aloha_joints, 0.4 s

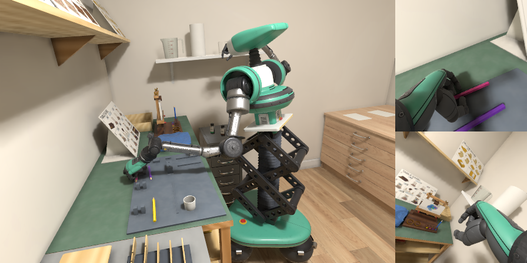R joints -10 86 78 136 104 -71 28, 363 -223 1244, 45 22 -86, 78 37 50, 9, tips 15 29 125, 15 64 126, 7 43 74, -10 40 66, -22 39 60. L joints -3 30 48 93 44 -64 11, 396 630 771, 27 -21 -94, -69 -72 -4, 9, tips 18 -30 106, 18 -65 108, 6 -43 74, -10 -41 66, -22 -39 60. Torso joints 211. Base. Camera -416 1211 1315, 56 -75 -34, -82 -57 -8
[-0.053, 0.519, 0.845, 1.614, 0.762, -1.110, 0.187, 0.10, 0.018, -0.030, 0.106, 0.018, -0.065, 0.108, 0.006, -0.043, 0.074, -0.010, -0.041, 0.066, -0.022, -0.039, 0.060, -0.177, 1.502, 1.367, 2.368, 1.809, -1.234, 0.488, 0.09, 0.015, 0.029, 0.125, 0.015, 0.064, 0.126, 0.007, 0.043, 0.074, -0.010, 0.040, 0.066, -0.022, 0.039, 0.060, 0.211, 0.000, 0.000, 0.000]

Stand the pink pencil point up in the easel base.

[-0.052, 0.512, 0.839, 1.599, 0.761, -1.091, 0.176, 0.10, 0.018, -0.029, 0.107, 0.018, -0.064, 0.108, 0.006, -0.043, 0.074, -0.010, -0.041, 0.066, -0.021, -0.039, 0.060, -0.177, 1.502, 1.367, 2.368, 1.809, -1.234, 0.488, 0.09, 0.015, 0.029, 0.125, 0.015, 0.064, 0.126, 0.007, 0.043, 0.074, -0.011, 0.040, 0.066, -0.021, 0.038, 0.060, 0.211, 0.000, 0.000, 0.000]
